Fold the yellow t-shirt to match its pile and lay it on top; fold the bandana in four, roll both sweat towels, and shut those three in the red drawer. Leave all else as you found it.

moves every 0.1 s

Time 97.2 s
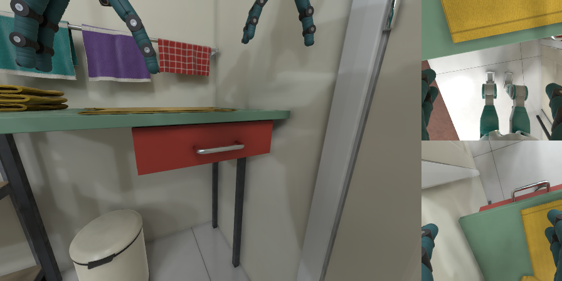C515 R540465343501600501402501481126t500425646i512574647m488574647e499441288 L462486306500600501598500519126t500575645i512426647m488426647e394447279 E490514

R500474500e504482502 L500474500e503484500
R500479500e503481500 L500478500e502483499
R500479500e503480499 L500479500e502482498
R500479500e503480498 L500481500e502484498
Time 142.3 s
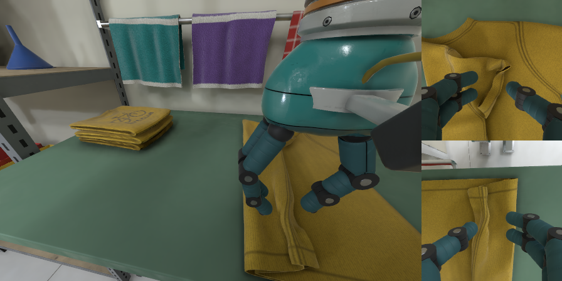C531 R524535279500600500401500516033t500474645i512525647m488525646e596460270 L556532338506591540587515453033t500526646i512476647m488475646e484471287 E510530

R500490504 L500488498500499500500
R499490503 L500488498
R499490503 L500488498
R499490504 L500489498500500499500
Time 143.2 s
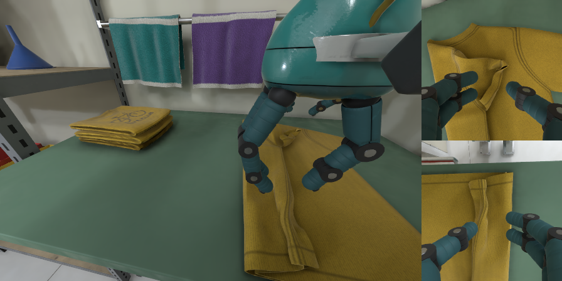C531 R524530281500600500401500516033t500474645i512525647m488525646e596457270 L556526337506591540588514454033t500526646i512476647m488475646e483467287 E510530

B500505494
B501513483
B501521473
B501526466
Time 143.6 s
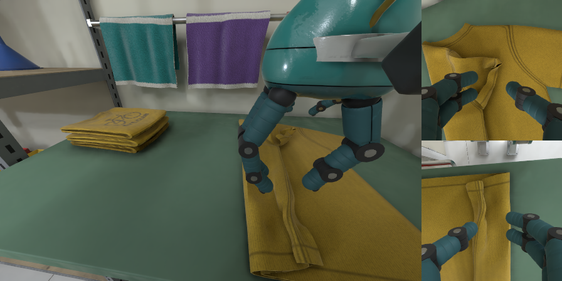C531 R524530281499600500401499516034t500474645i512525647m488525646e597457270 L556526337506591540588514454033t500526646i512476647m488475646e483467287 E510530

B502528464
B502525467
B501519475
B501511485
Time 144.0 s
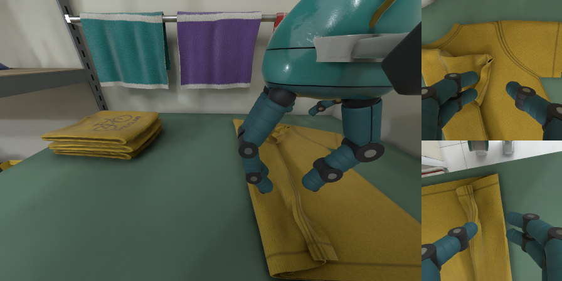C531 R524530281500600500401500516034t500474645i512525647m488525646e597457270 L557526337507591540588514454033t500526646i512476647m488475646e484467287 E510530

L502500499
hold
hold
hold
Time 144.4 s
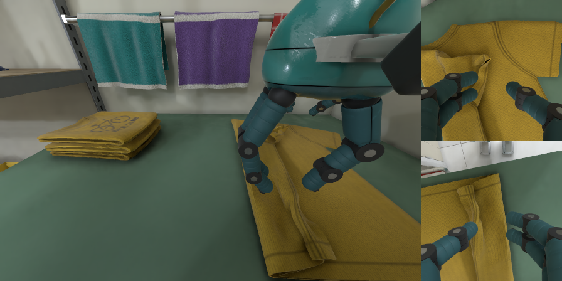C531 R524530281500600500401500516034t500474645i512525647m488525646e596457270 L557526337506591540588514454033t500526646i512476647m488475646e483467287 E510530

hold
hold
Lt500506502i500494502m500494502
Lt500517504i500480504m500479504
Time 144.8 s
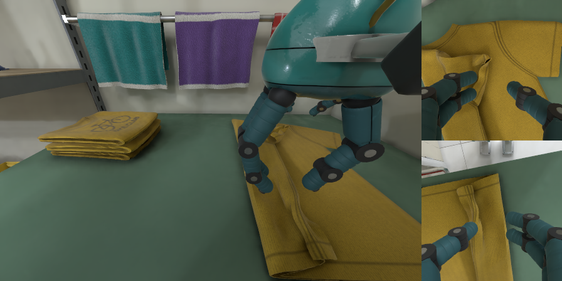C531 R524530281500600500401500516034t500474645i512525647m488525646e596457269 L557526337506591540588514454040t500529647i512472648m488472648e483467287 E510530

Lt500537503i500462503m500468503
Lt500541498i500460498m500459498
Lt500531495i500474496
Lt500515496i500485496m500483496
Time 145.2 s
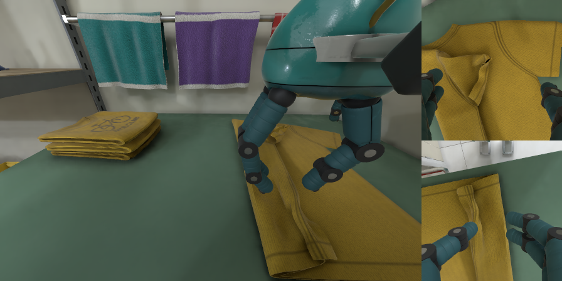C531 R524530281500600500401500516034t500474645i512525647m488525646e596457269 L557526337506591540588514454124t500572646i512432648m488430648e483467287 E510530

Lt500506498
hold
Lt500501500
Rt500494502i500506502m500506502
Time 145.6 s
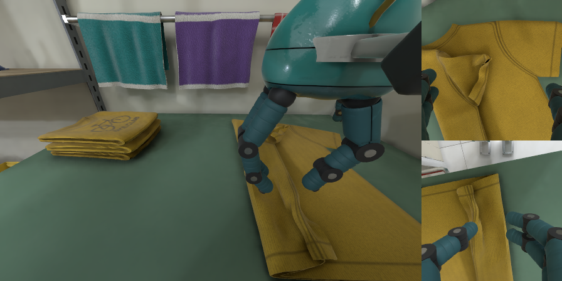C531 R524530281500600500401500516034t500474645i512525647m488525646e596457269 L557526337506591540588514454126t500576646i512426647m488426647e483467287 E510530

Rt500483504i500521504m500521504
Rt500463503i500535503m500532503
Rt500459498i500536499m500540498
Rt500469496i500529496m500529497
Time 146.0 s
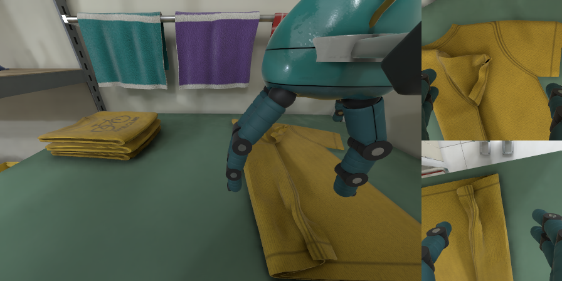C531 R524530281500600500401500516111t500435648i512562650m488563649e596457269 L557526337506591540588514454126t500576646i512426647m488426647e483467287 E510530

Rt500485496i500517496m500517496
Rt500494498
hold
Rt500503500i500498500m500497500 L498500500t500496500i500503500m500503500
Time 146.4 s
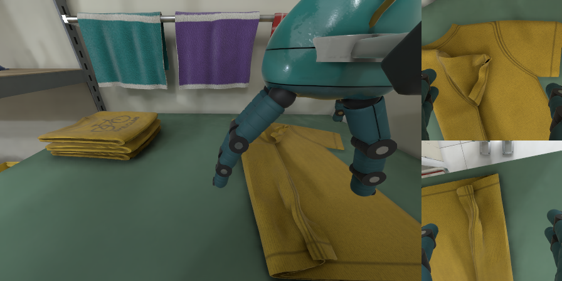C531 R524530281500600500401500516126t500425646i512574647m488573647e596457270 L557526337507591540588514454126t500575646i512427647m488427647e483467287 E510530

R501498503500498500500t500512500i500489500m500488500 L485498502499501501500t500488500i500511500m500512500
R502495505500496500500t500512500i500489500m500488500 L470496505497501501500i500511500m500512500
R502494507500495500500t500510499i500490499m500489499 L462496506496501501500t500490499i500510499m500511499
R502495508500495500500t500507499i500490499m500489499 L460496505496502501500t500493499i500510499m500511499
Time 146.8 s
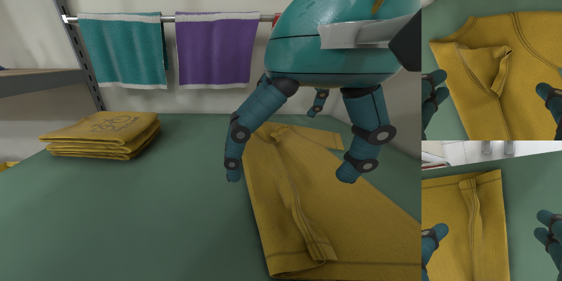C531 R525528283500600500400500510103t500439646i512560647m488558647e597456269 L543525338506593537587513452103t500562646i512440647m488441647e472465293 E510530

R503495509500495500500t500505500i500489500m500488500 L461495503496502502500t500494500i500511500m500512500
R503495510500495500500t500505500i500488500m500487500 L461495502496502502500t500494500i500512500m500513500
R504495511500494500500t500506500i500488500m500487500 L461496502496501502500t500493500i500512500m500513500
R504495512500494500500t500508500i500488500m500488500 L461496501495501502500t500492500i500512500m500512500
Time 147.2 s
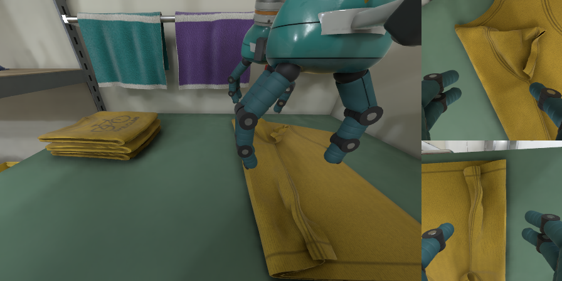C531 R526526288499600500400499501081t500446646i512545647m488543646e597455269 L526523338504595531585513449080t500554646i512455647m488457646e455462297 E510530

R505495514500494499500t500509500i500488500m500488500 L461495499495502502500t500492500i500512500m500512500
R506495516500493499500t500509500i500488500m500488500 L461496496494502502500t500491500i500512500m500512500
R508496520500491500500t500509500i500488500m500488500 L463496492493503503500t500491500i500512500m500512500
R510497525500490500500t500509500i500488500m500488500 L466496487493504503500t500491500i500512500m500512500
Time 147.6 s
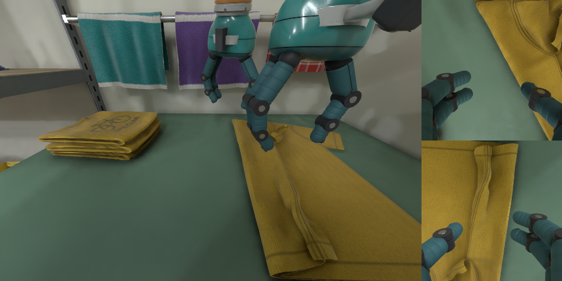C531 R529524296500600499401500489056t500457646i512531647m488529646e598455268 L509521335502597522583511445056t500543646i512469647m488471647e439461298 E510530

R514498529500488500500t500511500i500488500m500495500 L475498479493507502500t500489500i500512500m500506500
R517500532500487500500t500512500i500495500m500495500 L484500472494510500500t500488500i500505500m500505500
R521501532501488500500t500512500i500495500m500497500e502502499 L490500469495511498500t500488500i500504500m500504500
R523501531501489500500t500512500m500497500e502501499 L491499468496511497500t500488500m500503500
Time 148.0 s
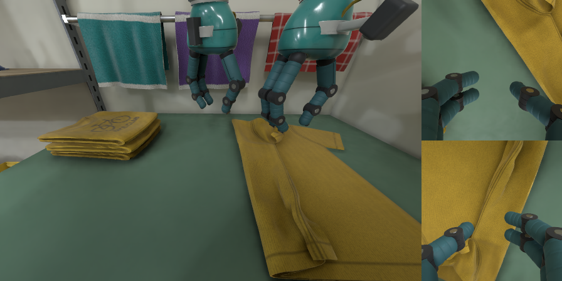C531 R537524310500600500404500472034t500471646i512523647m488522646e598457268 L503521322506599514574505433034t500529646i512477647m488478646e428460297 E510530

R525501531500489500500t500504499i500494499m500495499e502503499 L491499468496510497500t500495499i500506499m500505499
R526502529500490500500t500502500i500499500m500499500 L492500468496510497500t500498500i500501500m500501500
R527502528501490500500t500504499i500498499m500498500 L493500470497510497500t500496499i500503500m500502500
R528503528501490499500t500510497i500494498m500495498 L492501471497510498500t500490497i500506498m500506498
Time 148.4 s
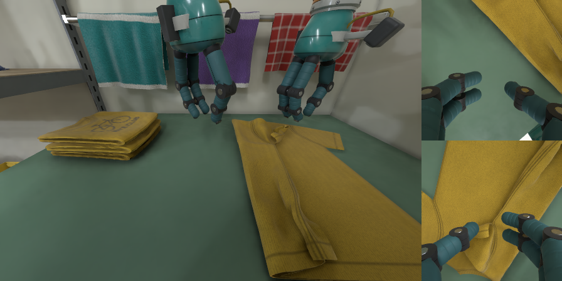C531 R549525323500600500410499457025t500477645i512519646m488520646e599459268 L499521308512599508563499422025t500523645i512481646m488481646e419461295 E510530

R529503527500490499500t500501500i500501500m500500501 L493500473496510497500t500498500i500499500m500499500
R530502525500489500500t500498501i500503501m500502501 L495499475496511497500
R531504522500488500500 L499501479498513496500
R533505519501487500500t500499501m500502500 L506502482500514495500
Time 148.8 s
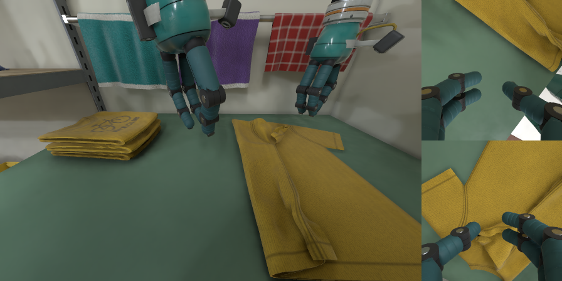C531 R563526333500600499418499442026t500478645i512520646m488520647e599462269 L498521298519598502547493412025t500522645i512480646m488480646e413462293 E510530

R531505515501488500500 L519503483501514494500
R529505512500489500500 L530505483502512494500
R526505509500491499500e501501500 L535506484502510495500
R522504507501492499500e502500499 L536506485502509495500
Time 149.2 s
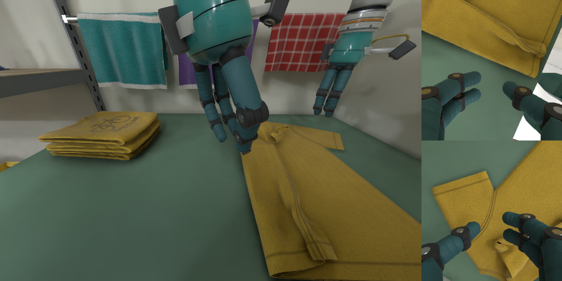C531 R575528338500600500428500430026t500478646i512521647m488521647e599464269 L511523291526596501530492405025t500522645i512479646m488479646e420466296 E510530

R519504506501493500500e502502499 L536506486503508495500
R517505505500493500500 L536506486503508496500
R516505504500493500500 L537506487502508496500
R515504504500493500500 L537507488502508496500
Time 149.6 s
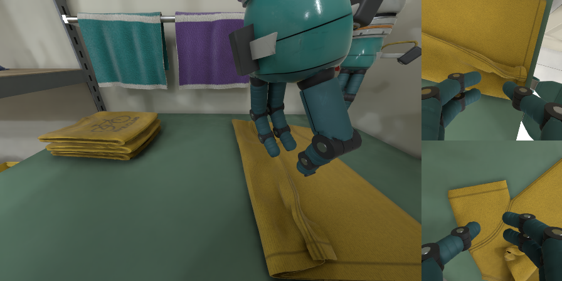C531 R582530340500600500436500423026t500478646i512521647m488521647e600465268 L528526285532595501518495402025t500522645i512479646m488479646e434470298 E510530

R514505503500493500500 L536507489502508495500
R512506502500492500500 L537507488503509495500
R511506503500494500500 L537508489502507496500
R510506503500497500500 L537509490501504497500
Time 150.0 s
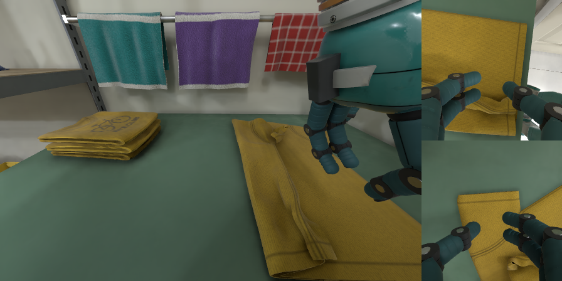C531 R588533342500600500444499417026t500478646i512521647m488521647e600467268 L544529281538593499506497400025t500522645i512479646m488479646e448474298 E510530

R510507502 L536510491501502498500
R509508502501499500500 L537510492502502498500
R508508502501498500500 L537511492501503498500
R508508501500498499500 L537511493501503498500
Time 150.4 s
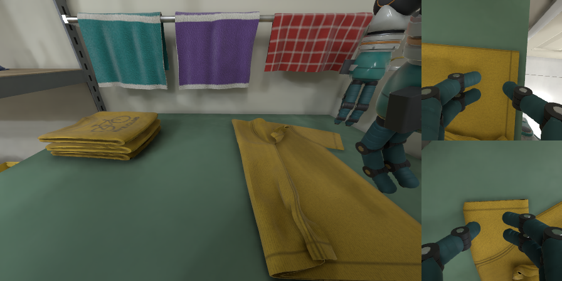C531 R592536342500600500446500416026t500478646i512521647m488521647e600469269 L561534278540592499502498400025t500522645i512479646m488479646e463477295 E510530

R505508501500498499500 L536512495501502497500
R503509501500498500500 L535513497501502497500
R502506500 L522509499
L508503499501501499500
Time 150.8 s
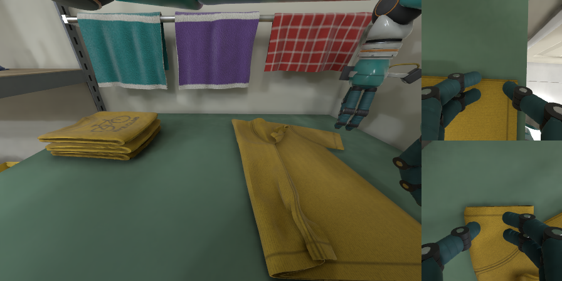C531 R593539343500600500448500415026t500478646i512521647m488521647e599471269 L573538277542591499500500400025t500522645i512479646m488479646e475480291 E510530

L500499500
hold
hold
hold
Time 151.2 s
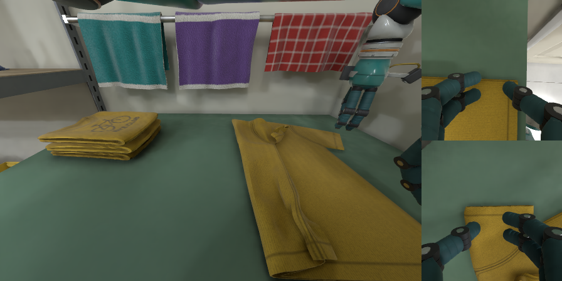C531 R593539343500600500448500415026t500478646i512521647m488521647e599471269 L573538277543590500499500400025t500522645i512479646m488479646e475480291 E510530

R501503499 L501503499500500505500
R501505498500501500500 L502506497500500509500
R502506497 L503507496500500511500
R502505497500502500500 L502507496500500511500
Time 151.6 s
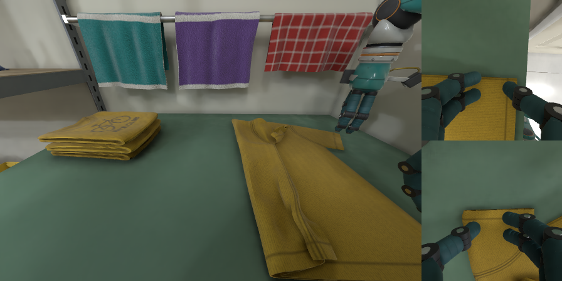C531 R594541342500600500447500415026t500478646i512521647m488521647e600472268 L573541276531595500499500400025t500522645i512479646m488479646e481479288 E510530

R501505498 L501507497500500511500
R501506499500501500500 L501507498501500511500
R501507499 L501507498501500510500
R500508499500501500500 L502507498500500508500
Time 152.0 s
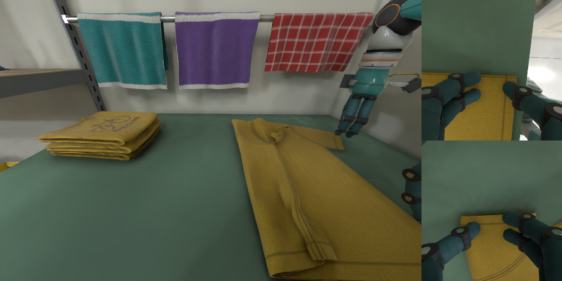C531 R594544341500600500445500416026t500478646i512521647m488521647e601473268 L574544275516599500499500400025t500522645i512479646m488479646e490477282 E510530

R500509500 L501508499500500506500
R500509500 L501509500500500505500
R500509500 L501509500500500504500
R500508500 L501508499500500503500
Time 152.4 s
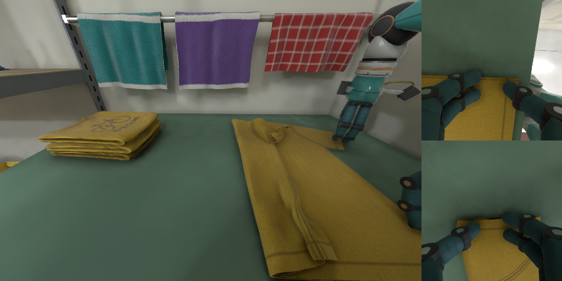C531 R594548341500600500445500417026t500478646i512521647m488521647e600476268 L574548275509600500499500400025t500522645i512479646m488479646e495478278 E510530

R501506500 L500505499500500502500
hold
R500501500 Lm500499501
L500502500500500500500
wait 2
R500501500
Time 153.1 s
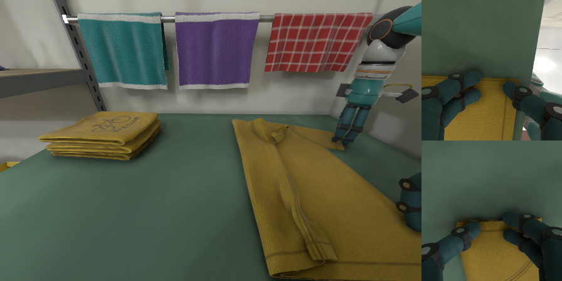C531 R594549341500600500445500417026t500478646i512521647m488521646e600476268 L574548275507600500499500400025t500522645i512479646m488480646e496479277 E510530

R500502500 Lm500498502
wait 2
Rt500505500i500495500m500496500 Lt500496500i500504500m500504500
hold
Rt500505500i500495500m500496500 Lt500496500i500505500m500505500
Rt500505500i500495500m500496500 Lt500496500i500505500
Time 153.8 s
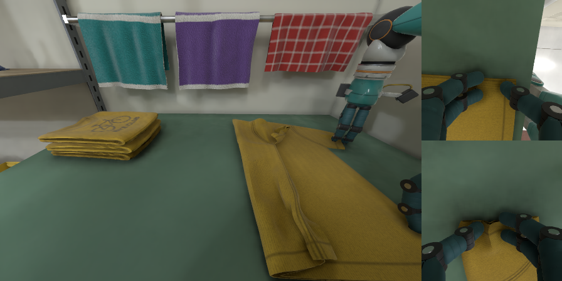C531 R594549341500600500445500417017t500483645i512516647m488518646e600476268 L574548275507600500499500400018t500518645i512483646m488483646e496479277 E510530

Rt500505500i500495500m500496500 Lt500496500i500505500m500504500
Rt500504500i500495500m500496500 Lt500496500i500505500m500503501
Rt500504500i500495500m500496500 Lt500496500i500505500m500503501
Rt500504500i500495500m500496500 Lt500496500i500505500m500503501
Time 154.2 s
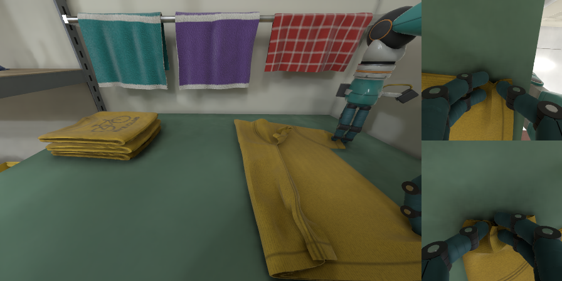C531 R594549341500600500445500417007t500488645i512511647m488514646e600476268 L574548275507600500499500400009t500514645i512489647m488487646e496479277 E510530

Rt500504500i500495500m500496500 Lt500496500i500505500m500504500
Rt500504501i500495500m500496501 Lt500495500i500505500m500504500
Rt500504500i500494499m500495500 Lt500495500i500505500m500504500
Rt500504500i500494500m500495500 Lt500495500i500505500m500504501
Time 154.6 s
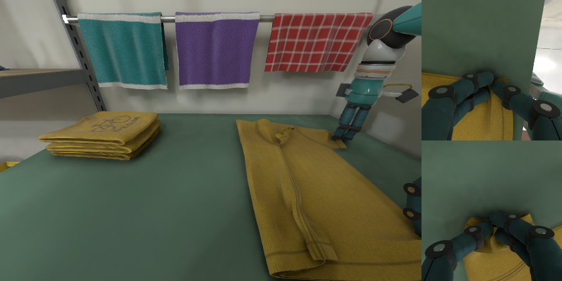C531 R594549341500600500445500417000t500493646i512505647m488510647e600476268 L574548275507600500499500400000t500508645i512495647m488490646e496479277 E510530

Rt500505500i500495500m500494500 Lt500495500i500505500
Rt500505500m500494500 Lt500495500m500504501
Rt500501499m500497499 Lt500498499i500502499m500501500
Rt500510495i500491496m500490496 Lt500490495i500509496m500508497
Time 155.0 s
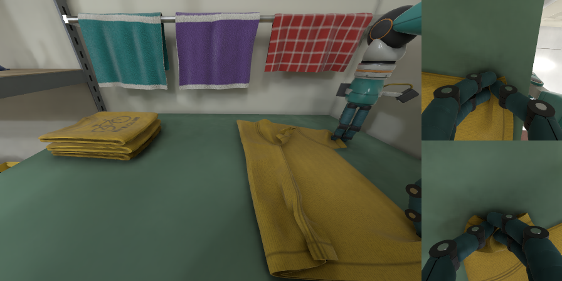C531 R594548341500600500445500417000t500494646i512502648m488508648e600476268 L574548275507600500499500400000t500506646i512497647m488492647e496479277 E510530

Rt500519490i500485492m500484492 Lt500481490i500515493m500515494
Rt500524486i500481489m500480490 Lt500476486i500519490m500519491
hold
Lt500478487
Ri500484491
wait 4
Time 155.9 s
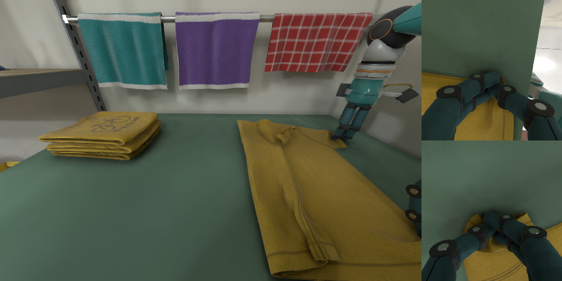C531 R594549341500600500445500416000t500496645i512499646m488508647e600476268 L574548275507600500499500400000t500505646i512501646m488492647e496479277 E510530

hold
hold
hold
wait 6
R500498500 L499500500500500499500
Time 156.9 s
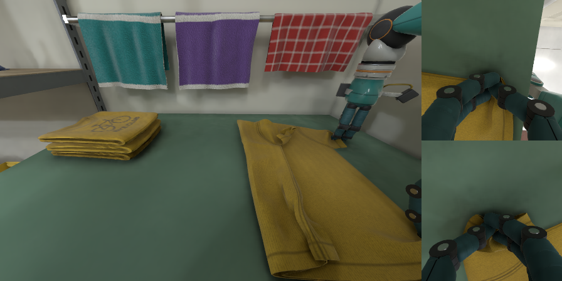C531 R594548341500600500445500416000t500496645i512499646m488508647e600476268 L574548275507600500499500400000t500505646i512501646m488492647e496479277 E510530

R499494500500499499500 L499497500500500498500
R498491501500498498500 L499495500500500497500
R498489501e499490501 L499494500500500497500
R498490500500499499500 L498494501500500497500
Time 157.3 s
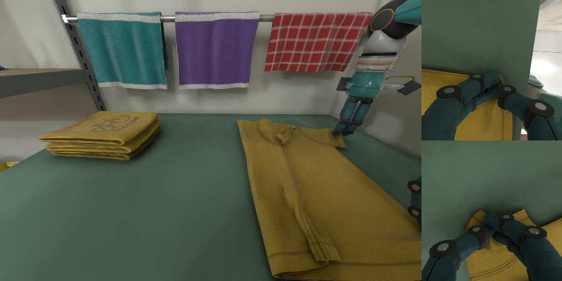C531 R593544341502600500447501415000t500496645i512499646m488508647e600473268 L573546275511599500499501400000t500504645i512501646m488492647e494478279 E510530

R498491500500499498500 L499494500499500497500
R498491500499498498500 L499495500499500497500
R498490500 L499495500500500497500
R498491500500499499500 L498494500500500497500
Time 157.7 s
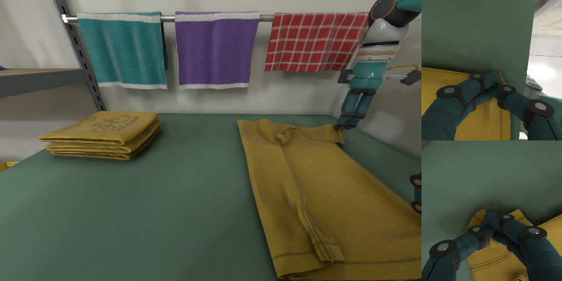C531 R592540341504600500449502414000t500496645i512499646m488508647e600471268 L573543275516599500499500400000t500504645i512501646m488492647e491477282 E510530

R498492500500499499500 L498495500
R499495500500499499500 L499497500499500499500
L500499500
R500501500
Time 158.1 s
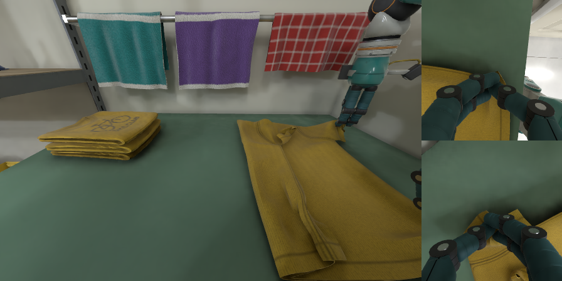C531 R592538341505600500450503414000t500496645i512499646m488508647e600469268 L573542275517599499499500400000t500504645i512501646m488492647e489476283 E510530

hold
hold
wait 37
R493494501500496499500 L498499501501500496500
R486488501500493498500 L495498501501499492500
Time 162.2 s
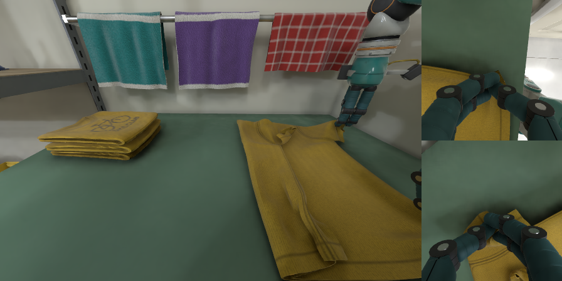C531 R591537341506600500452503413000t500496645i512499646m488508647e600469268 L572542275519598500499500400000t500504645i512501646m488493647e487476284 E510530

R483486501500492497500 L493498501500499491500
R483487500500492497500 L493498500499500491500
R483488500501491497500 L493498499499500490500
R483488501501491498500 L493498499500500490500
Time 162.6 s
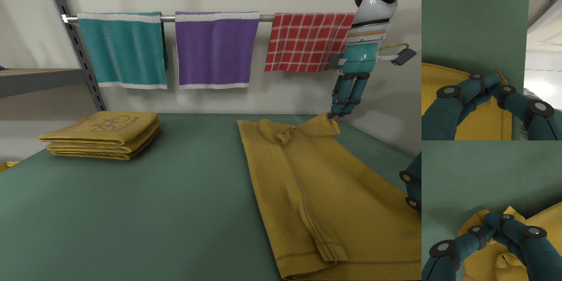C531 R583531342510599502463506407000t500496645i512499646m488508647e598465269 L570541274533594500500500400000t500504645i512501646m488493647e478478290 E510530

R482489501500491497500 L493498500500500490500
R480490501500491496500 L493498501500500490500
R481491500500491496500e490490504 L492499501500500489500
R481491501500491496500e489490504 L492500501500500489500
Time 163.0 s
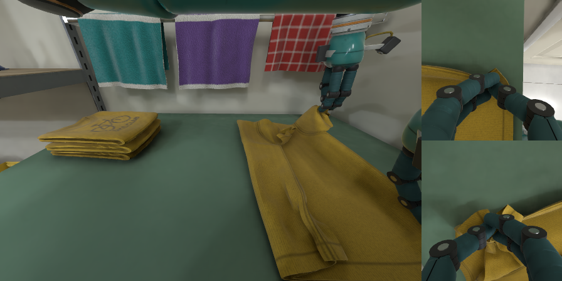C531 R575527342515599504477508403000t500496645i512499646m488508647e595462271 L567540274548588500500500400000t500504645i512501646m488493647e467482293 E510530

R480491501500491495500 L492499500500500489500
R480493500500490494500 L492500500499500489500
R480494501500490495500 L492499501499500488500
R480496501500491495500 L492500501500500488500
